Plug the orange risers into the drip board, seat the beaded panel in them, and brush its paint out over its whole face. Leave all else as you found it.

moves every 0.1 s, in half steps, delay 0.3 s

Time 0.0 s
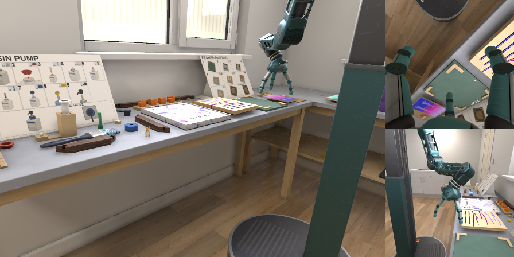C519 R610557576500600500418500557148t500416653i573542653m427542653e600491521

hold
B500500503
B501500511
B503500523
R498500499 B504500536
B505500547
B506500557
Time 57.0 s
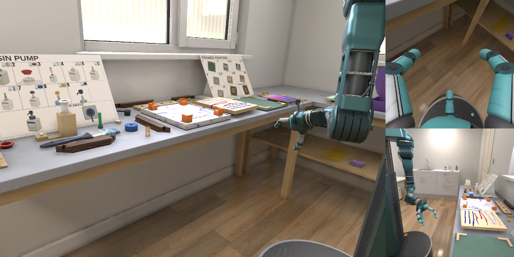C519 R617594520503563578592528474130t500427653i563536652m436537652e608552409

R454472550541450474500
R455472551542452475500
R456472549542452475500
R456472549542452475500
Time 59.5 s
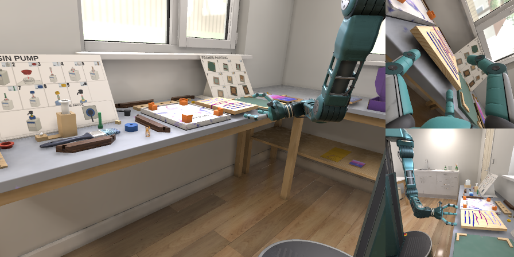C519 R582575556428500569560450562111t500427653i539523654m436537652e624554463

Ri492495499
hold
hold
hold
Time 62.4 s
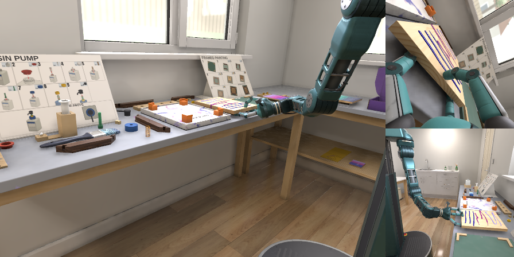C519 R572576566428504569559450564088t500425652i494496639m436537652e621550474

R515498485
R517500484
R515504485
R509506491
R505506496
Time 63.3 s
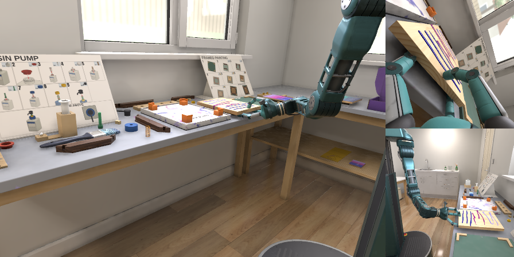C519 R575576563428503569559450563088t500425652i494497639m435537653e622551470

Ri516509511
Rt500501500i515509507m499501500
Ri514508505m499500500
Ri513508503
Ri513507502
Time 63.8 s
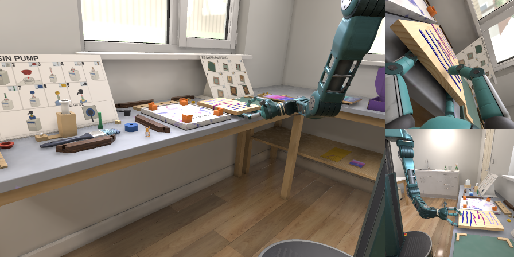C519 R576577563428503569559450563086t500426652i506504648m437536653e622551470

Ri513507501
Ri513508501
Ri513508500
Ri514508500
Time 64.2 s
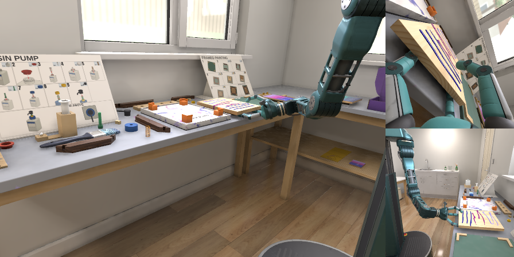C519 R576577563428503569559450563098t500427652i522513653m437536653e622551470

Ri513508499
R498502499i511506499
R494502503
R487502507499502502500
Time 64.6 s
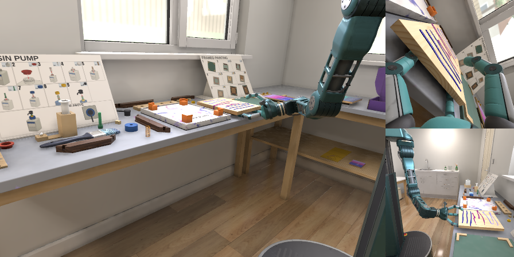C519 R576577563428504569559449563110t500427652i538522654m437536653e622551470

R483502511
R483502516
R485502517
R486500513
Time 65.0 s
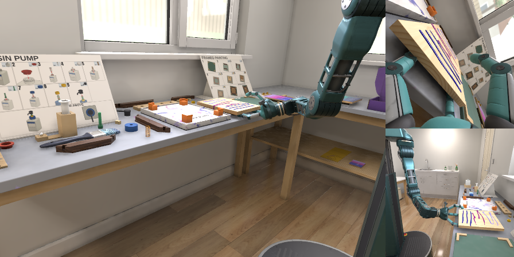C519 R575577563428504570559449563117t500427652i548528653m437536653e622551470

R492498507
R495494504
hold
hold
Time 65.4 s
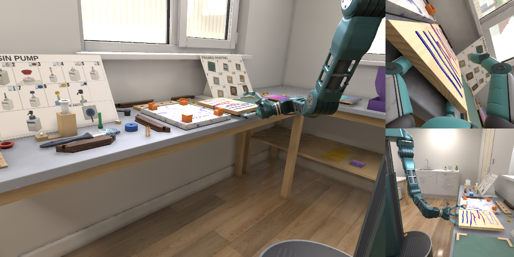C519 R572577566429504570559449563117t500427652i548528653m438536653e621550473

Rm501499500
R500496500500500500500
hold
R500498500
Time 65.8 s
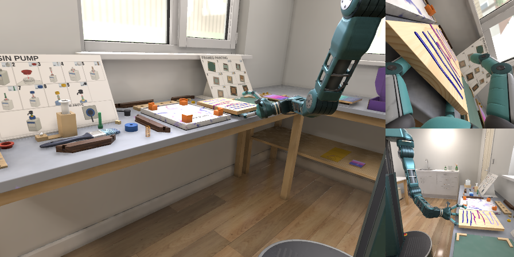C519 R571577566429504570559450563118t500427652i548528653m437537653e621550473

Ri490494500
Ri486492501
Ri487492501
Rt500501501i481489496
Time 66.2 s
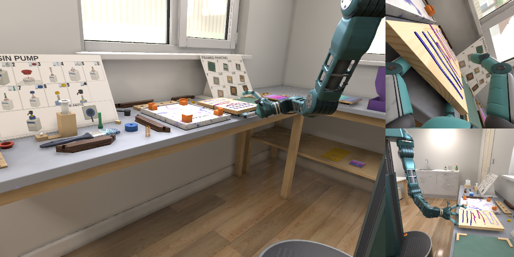C519 R571576566429504570559450563118t500427652i548528653m437536653e621550473

Ri481489495
Ri482489494
Ri483490492
Rt500501500i483490491
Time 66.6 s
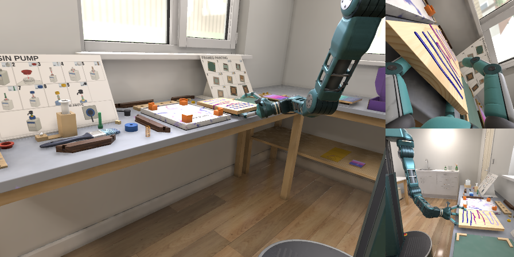C519 R571576566429504570559450563103t500426653i529517652m438536653e621550473

Ri484491490
Ri485491488
Ri486492487
Ri487493486
